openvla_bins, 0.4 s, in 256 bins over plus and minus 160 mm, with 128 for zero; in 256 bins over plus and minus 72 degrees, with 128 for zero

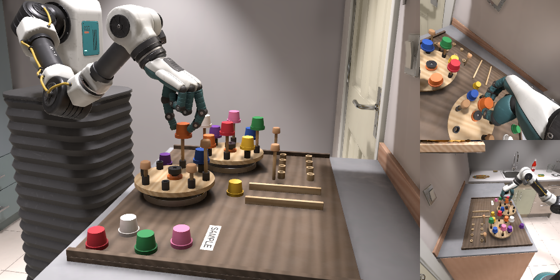R -55 -32 856, 0 96 26, 95 8 -30, 24, tips 15 26 124, 24 65 125, 6 65 125, -10 42 59, -22 41 54. Base. Camera 350, 0 -96 -26

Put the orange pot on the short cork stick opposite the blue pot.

82 149 98 128 133 129 23 128 128 128 128 128 128 128 128 128 128 128 128 128 128 128 128 128 128
